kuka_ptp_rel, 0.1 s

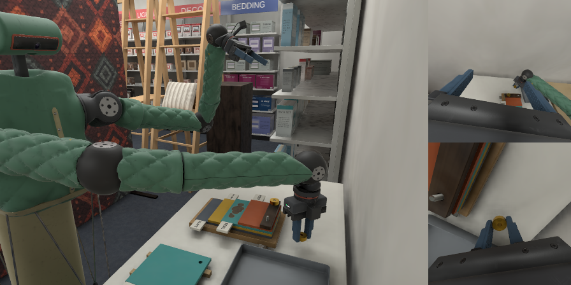R joints 86 -20 -95 36 -89 85 -96, 882 374 41, -1 0 -100, 47 88 0, 29. L joints 16 72 39 125 -108 90 29, 565 624 513, 88 4 -47, 9 -99 9, 110. Torso joints 638. Camera 1125 -296 530, -61 73 -30, 77 64 -1

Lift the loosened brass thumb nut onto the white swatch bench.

R: PTP_REL {A1 -0.43, A2 -0.23, A3 -0.15, A4 -0.50, A5 -0.11, A6 -0.24, A7 0.79}
R: GRIP(1.0)
